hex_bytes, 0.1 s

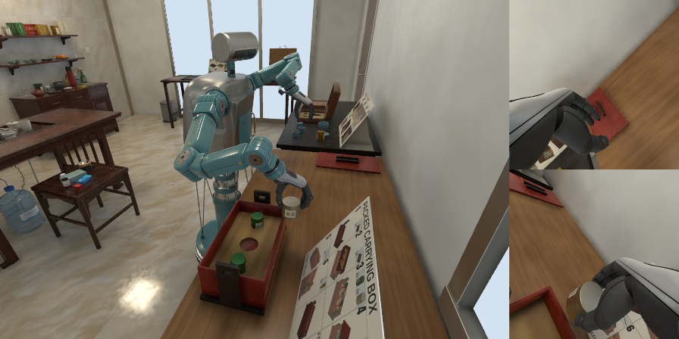R 108 488 681, 1 100 0, 100 -1 8, 52, tips 15 9 124, 21 76 125, 4 75 125. L 239 402 1307, 0 100 0, -96 0 29, 32, tips 15 -24 124, 21 -70 125, 4 -71 126. Base. Camera 664, -1 47 88, 100 3 0

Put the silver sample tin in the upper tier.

7A06EA8058137FC8309CD800800800800800800800800800800800800800800800AA9800800800800800800800800800800800800
